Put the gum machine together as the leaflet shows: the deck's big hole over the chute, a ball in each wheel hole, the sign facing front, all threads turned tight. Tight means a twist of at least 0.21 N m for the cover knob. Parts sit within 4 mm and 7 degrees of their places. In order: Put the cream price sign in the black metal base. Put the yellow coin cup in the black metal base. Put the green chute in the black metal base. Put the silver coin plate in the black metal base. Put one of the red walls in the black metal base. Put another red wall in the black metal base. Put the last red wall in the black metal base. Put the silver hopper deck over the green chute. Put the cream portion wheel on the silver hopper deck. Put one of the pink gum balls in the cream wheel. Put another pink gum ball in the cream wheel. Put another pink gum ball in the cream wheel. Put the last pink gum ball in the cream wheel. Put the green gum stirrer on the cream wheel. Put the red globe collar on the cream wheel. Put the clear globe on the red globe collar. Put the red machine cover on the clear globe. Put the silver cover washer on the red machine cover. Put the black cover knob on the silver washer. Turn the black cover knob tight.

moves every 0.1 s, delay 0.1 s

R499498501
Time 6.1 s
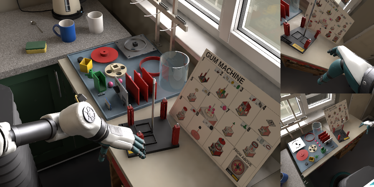C542 R485700408500600500596500530096t515488623i521606624m504606625r487607622l472604602e405621349

R499494495500500499500
R499487485499501498500
R501478475499502497500
R505470469499502496500
R510463468498502495500
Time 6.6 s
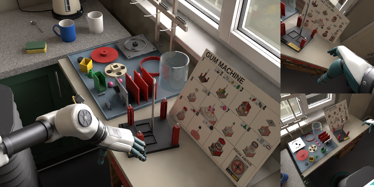C542 R486695400503600500596497528096t515488623i521606624m504606625r487607622l472604602e400630343

R516456470497503494500
R521454471497503494500
R524456472497503494500
R519479481502502496500
R509513494508501500500
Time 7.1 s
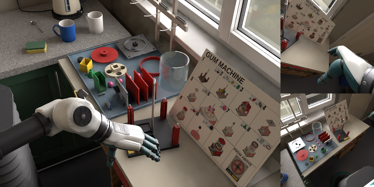C542 R495674384513599496596489524096t515488623i521606624m504606625r487607622l472604602e395632340

R501542509516499504500
R497551519520499506500
R494551528522499506500e504559497
R491550534523500507500e500534500
R488547534523501507500e497525500
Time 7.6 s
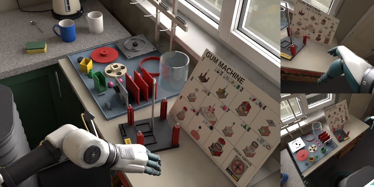C542 R495696393505596527597489521096t515488623i521606624m504606625r487607622l472604602e397655337

R486546533524502508500e494546502
R486539531524503507500e492555505
R487534528521503506500
R489523520514502504500
R494511511507501502500
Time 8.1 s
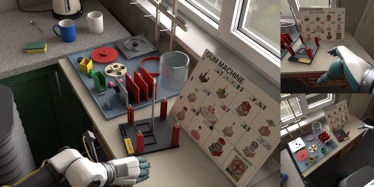C542 R488716409496579561599494514096t515488623i521606624m504606625r487607622l472604602e393676339

hold
hold
hold
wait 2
R499497502
hold
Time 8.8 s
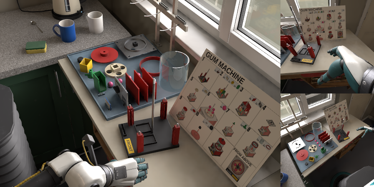C542 R487718410495577564599495513096t515488623i521606624m504606625r487607622l472604602e392680340

hold
R500499501
hold
hold
R497494509498500500500
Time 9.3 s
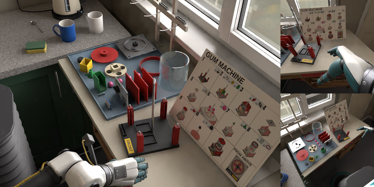C542 R487717410495577564599495513096t515488623i521606624m504606625r487607622l472604602e392680340

R493487520495501500500
R484486528492502499500
R475490529490502498500
R474500521490502498500
R481510509493502499500
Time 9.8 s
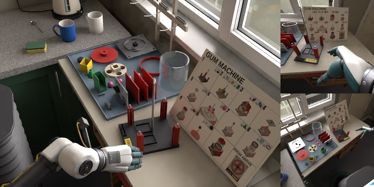C542 R481714419497583556599495512096t515488623i521606624m504606625r487607622l472604602e392689343

R489513502495501500500
R495507500
hold
hold
hold
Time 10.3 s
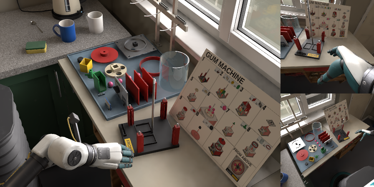C542 R476718420499587550599495510096t515488623i521606624m504606625r487607622l472604602e389694345

hold
R501499502
hold
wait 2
R500499502 B500500501
B497500509
